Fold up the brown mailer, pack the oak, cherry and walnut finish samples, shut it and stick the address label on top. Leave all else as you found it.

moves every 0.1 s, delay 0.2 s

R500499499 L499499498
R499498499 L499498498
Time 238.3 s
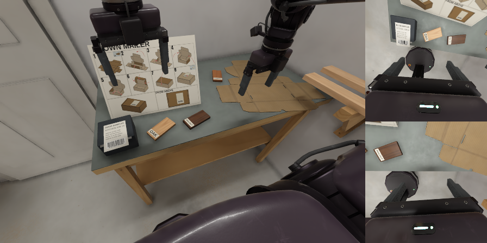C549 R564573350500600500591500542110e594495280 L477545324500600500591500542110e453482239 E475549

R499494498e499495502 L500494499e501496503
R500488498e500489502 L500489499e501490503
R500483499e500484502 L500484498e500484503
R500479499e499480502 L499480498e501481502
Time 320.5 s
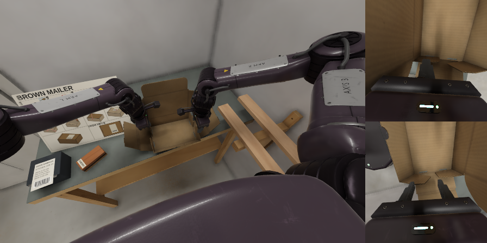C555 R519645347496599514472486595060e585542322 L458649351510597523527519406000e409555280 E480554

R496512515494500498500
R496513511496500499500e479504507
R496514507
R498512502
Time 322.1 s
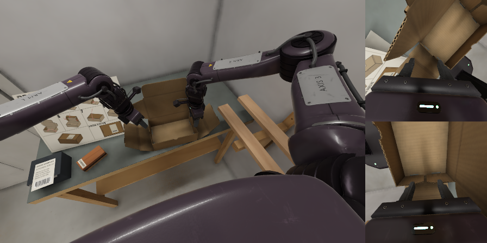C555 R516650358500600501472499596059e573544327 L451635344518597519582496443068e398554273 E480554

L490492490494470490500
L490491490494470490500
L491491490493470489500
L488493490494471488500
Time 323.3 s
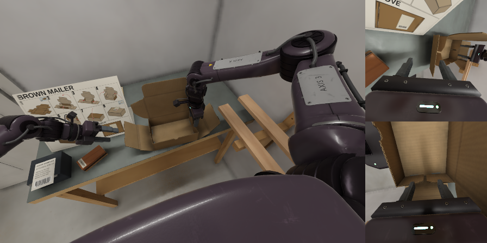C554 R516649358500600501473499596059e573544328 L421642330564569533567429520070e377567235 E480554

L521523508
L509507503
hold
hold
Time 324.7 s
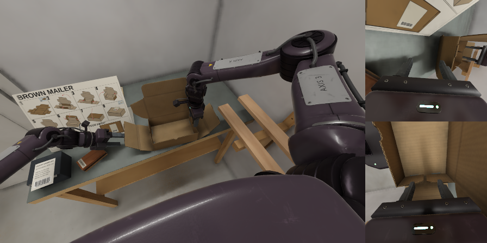C555 R516649358500600501472499596059e573544327 L428655332567566534564426519070e381576240 E480554

L530484509500500498500e503500508
L534489510500500497500e506504510
L539492511501500496500
L540497511
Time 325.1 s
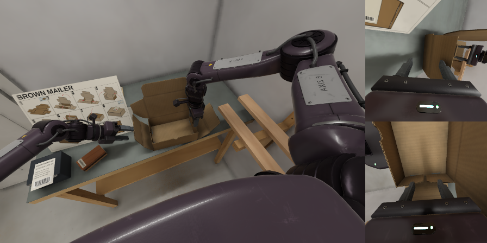C555 R516649358500600501472499596059e573544327 L442645336569563534561423518070e381575241 E480554

L539503511
L534510510499500504500
L527516508498500508494
L519516505498499514500
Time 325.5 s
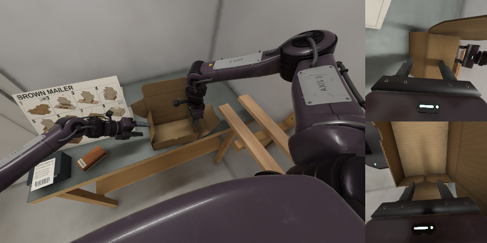C555 R516649358500600501472499596059e573544327 L459645341571562535560422517070e386579247 E480554

L512514503497497521485e512492523
L506514501497496527500e514487528
L502515500498496532477
L501515500500496533500
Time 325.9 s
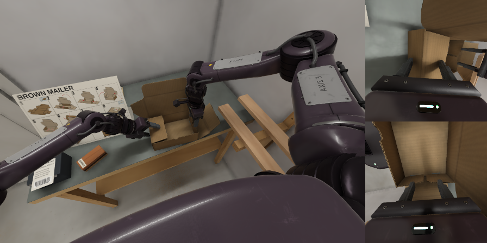C555 R516649358500600501472499596059e573544327 L465651343556576534574436521069e392579256 E480554

L502516500501497532492
L500518500502498527500
L500519500503499520494
L499518499503499513500
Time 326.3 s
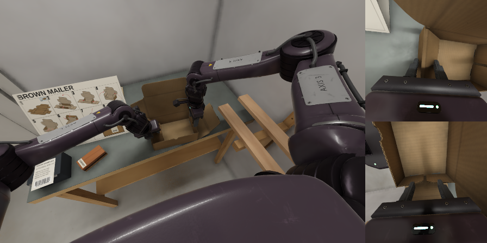C554 R515649358500600501472499596059e573544328 L464657343506593536595484527040e402575271 E480554

L499515499503500507483
L494510498e499500499
L493508497500500499490
R500501501500500500500 L501500501499500501490
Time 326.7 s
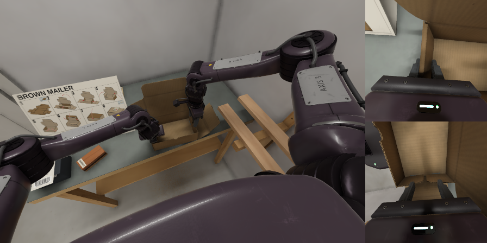C554 R515649358500600501472499596059e573544328 L463661343488591541596500528028e410576276 E480554

L502501501499500503490
L501501500499500502490
L499501498499500501490
R501502497 L499501498
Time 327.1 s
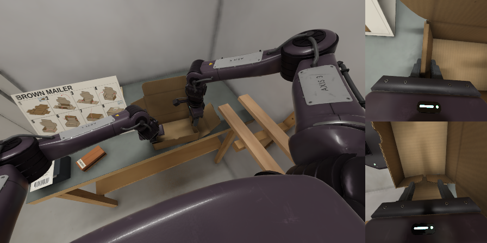C555 R515648358499600501472498596060e573543326 L463661342489590541596499528023e410575275 E480554

L499501498500500502490
hold
hold
hold
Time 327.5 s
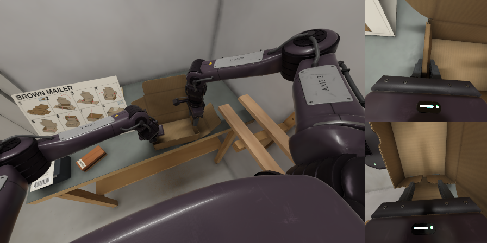C555 R515648358499600501472499596060e573543326 L463661342489590541596499528018e410575275 E480554

L500499499500500500500
hold
hold
hold
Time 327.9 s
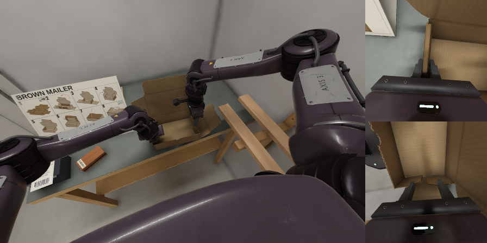C555 R515648358499600501472499596060e573543326 L463660342490590542596498528016e409575274 E480554

L500499499500500500500
hold
hold
hold
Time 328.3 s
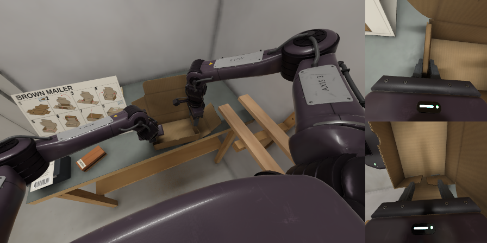C555 R515648358499600501472498596060e573543326 L463660342490590542596498528016e409575274 E480554

L500500499500500501512
hold
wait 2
L499500499
L497504498499500501500
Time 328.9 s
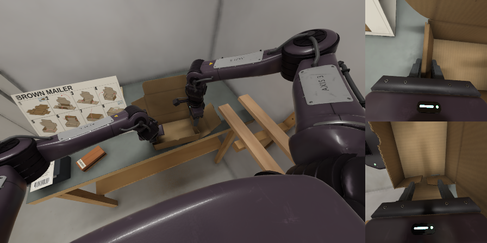C555 R515648358499600501472498596060e573543326 L463660342489590542596498528028e409575274 E480554

L494511496498500503490
L495510496
L496505497499500501482
L496501497
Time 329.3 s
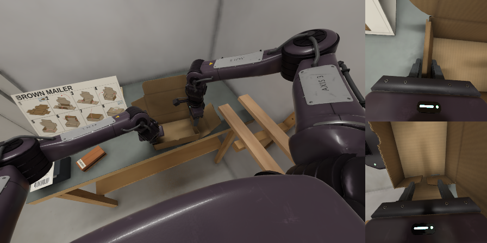C555 R515648358499600501472498596060e573543326 L462663342488591541596501528029e410576275 E480554

hold
hold
L497500499
L497500499500500501486
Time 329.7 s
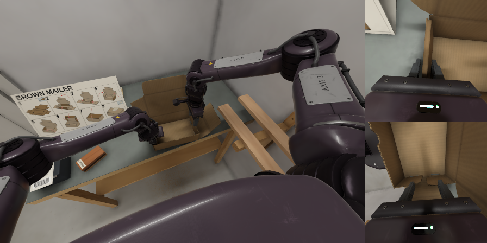C555 R515648358499600501472498596060e573543326 L462663341488591540596501528028e410576274 E480554

hold
L500500500500500501500
hold
hold
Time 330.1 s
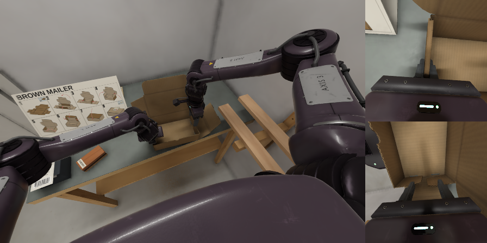C555 R515648358500600501472498596060e573543326 L462663341488591540596501527009e410576274 E480554

L500503500
L500507500
L500510500
L500513499
L500515499
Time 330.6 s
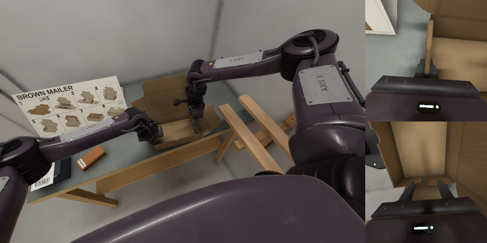C555 R515648358499600502472498596060e573543327 L461663342488591541596501527009e409576275 E480554

L500515499
L499516499
hold
L499512499
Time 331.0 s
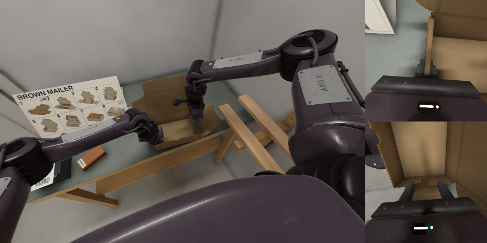C555 R515648359499600502472498596060e573543328 L461665343488591540596501527009e410577275 E480554

L499508499
hold
hold
R503482497499502501510 L500505499
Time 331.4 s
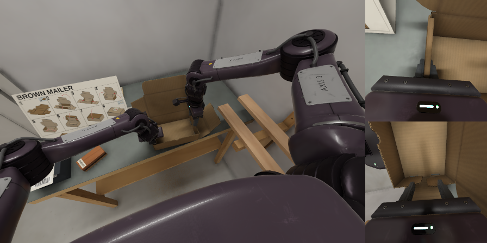C555 R515648359499600501472499596059e573543327 L461665342488591540596501527009e410577275 E480554

R504462495497505502500 L500502498
R504458494492514504500 L500500498
R504466493487522506500 L499499497
R502475496486524506500 L492499493501499501500e495496498
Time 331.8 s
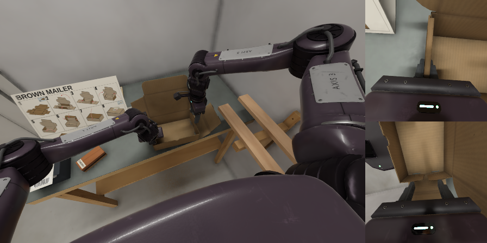C555 R516638357497600498479502598063e577540325 L461664341488591540596501527009e410577274 E480554

R499483500487523506500 L482499489501497501500
R496490502487521506500 L471499484500496500500
R495495504488520506500 L464499480500494500500
R494496506489520506500 L461499479501494501500e474494480
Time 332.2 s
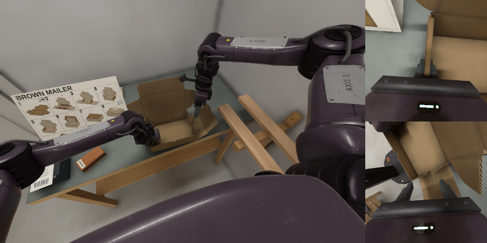C555 R517629356485597482509519598069e582540322 L458664339487591540596501529009e406576272 E480554

R495497506488520505500 L462499478500494501500e475493479
R495499506488520505500 L462499478500494500500e476494476
R493502507489519506500 L462500479500494500500e477494475
R491508507490518506500 L462500479500494501500e479493475
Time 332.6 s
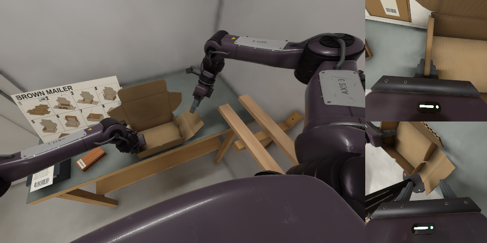C555 R515627359468590470539541582069e583544323 L439664328483591538592501539009e394574262 E480554

R488513509491518505500 L463499480500494501500e481492475
R487515509490518505500 L470499483500495501500
R487516509490517505500 L479500488501497500500
R488516509491517505500 L489504493
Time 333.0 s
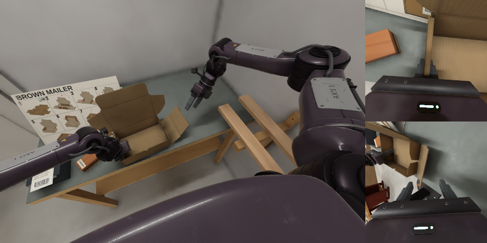C555 R510631364452582468556557561069e582550323 L423664320479591537588501547009e384571250 E480554

R490514509491517505500 L496507497
R494508505495510503500 L500506498
R498503501499503501500
hold
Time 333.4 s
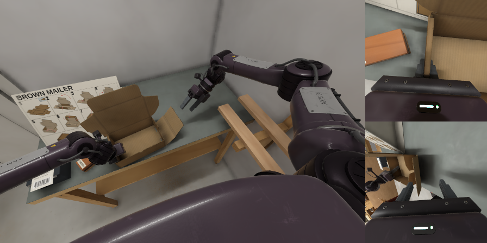C555 R505638368438573470563568536069e580559324 L419665318479591537587500549009e381570245 E480554

R499499499 L500505498501500502500
hold
L500505498501500501500
hold
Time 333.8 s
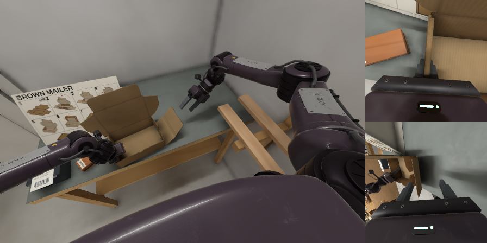C555 R505638368438573471564568536069e580560323 L419665318479591536587501549009e382570245 E480554

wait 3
R502517500498500504500
R501534500496500507500
R488539493497500505500
R473530484e487519499
